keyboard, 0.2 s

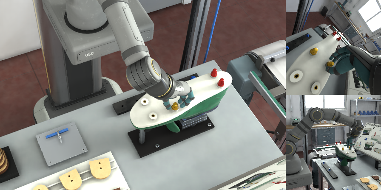R 136 1025 708, -1 100 -1, 93 1 37, 22, tips 13 22 104, 20 57 105, 5 56 105. Base. Camera 1223, 4 81 58, 100 -5 0

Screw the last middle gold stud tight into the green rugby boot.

> q22
